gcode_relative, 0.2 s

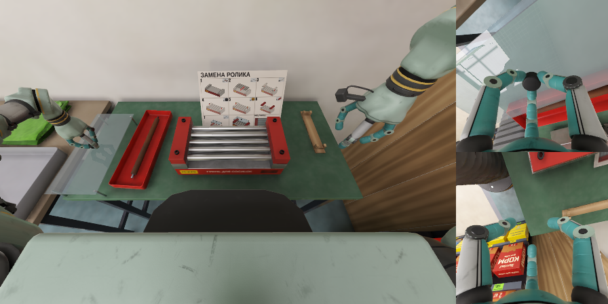R 358 -335 328, -1 1 -100, 71 -70 -1, 60, tips 0 -38 147, 33 19 147, -33 19 147. L 496 613 98, 0 0 -100, 100 0 0, 23, tips 0 19 146, 17 -10 145, -18 -11 146. Base. Head 0 57. Camera 96 1 659, 54 0 -84, 0 -100 0

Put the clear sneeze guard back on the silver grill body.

T1 G91 G1 X0.0 Y0.0 Z0.0 A0.0 B0.0 C0.0 S60.2
T2 G91 G1 X-0.3 Y0.0 Z3.9 A0.0 B0.0 C0.0 S29.9
